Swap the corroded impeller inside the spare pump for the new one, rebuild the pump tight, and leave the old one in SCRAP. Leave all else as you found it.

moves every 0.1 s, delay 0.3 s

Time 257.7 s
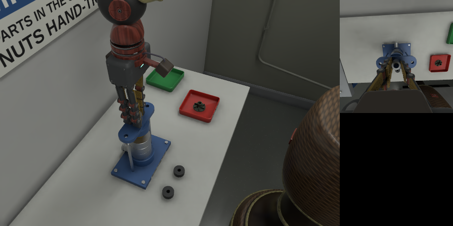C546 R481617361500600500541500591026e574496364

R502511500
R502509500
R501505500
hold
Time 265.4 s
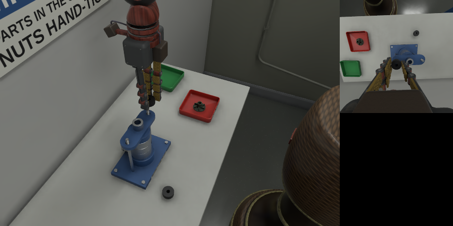C546 R487614373501600499464500407030e579492369

hold
hold
hold
hold
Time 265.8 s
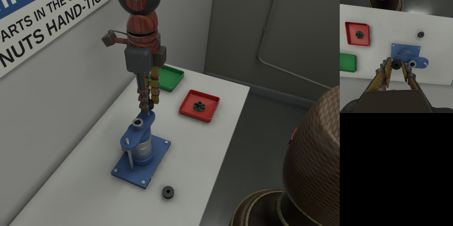C546 R487619374500600500473500404030e577494369

R501499500
R501500500
R501502500
R501503500
R501504500
R501504500
R502504500
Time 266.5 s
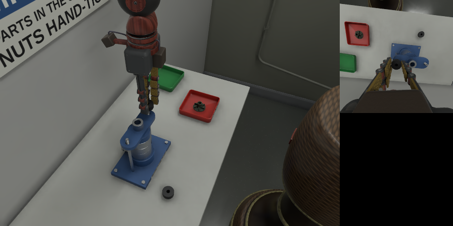C546 R486619374500600500473500404030e577495369

R502504500
R502502500
hold
hold
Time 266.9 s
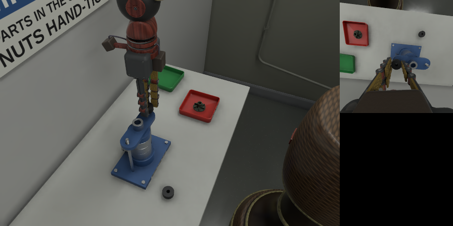C546 R486622374500600500473500404030e576496369

R501500500500524500500
R501500501500549500500
R501500501500563500500
R501500501500565500500
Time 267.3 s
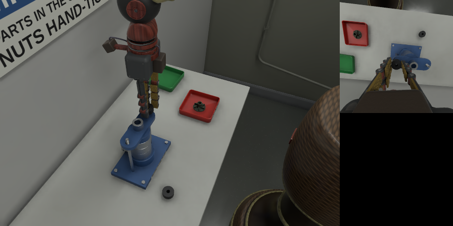C546 R486622374501600500473500404030e575496369

R502500501499565500500
R502500501499565500500
R502499500499565500500
R502499500500565500500
